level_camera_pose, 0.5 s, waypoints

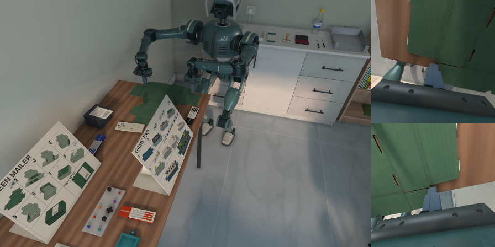R -302 1036 1541, -1 100 -1, -96 0 28, 0. L 37 1036 1447, 2 100 -1, -96 2 27, 0. Base. Camera 1048, -1 68 73, 100 1 0
R424759635499600499404500528000 L509759612502600499404502527000 B500500500

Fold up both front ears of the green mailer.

R426755634501600499404501527000 L507754612500600500404500527000
